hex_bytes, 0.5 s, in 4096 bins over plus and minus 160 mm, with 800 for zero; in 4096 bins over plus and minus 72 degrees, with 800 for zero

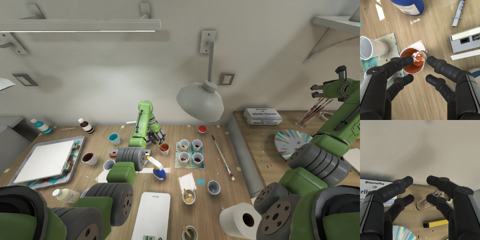R 699 339 512, 36 50 79, 88 -47 -10, 22, tips 18 -19 146, 18 19 146, -18 19 146, -18 -19 146. L -146 704 436, 21 92 -32, -91 30 27, 22, tips 18 19 147, 18 -19 146, -18 -19 146, -18 19 147. Base. Head 0 48. Camera 834, 0 75 67, 100 0 0

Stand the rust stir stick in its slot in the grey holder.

8008007FD800800800D4580080080080080080080080080080080080091086D9A07E581D866D3E800800800800800800800800800800800800800800800800800
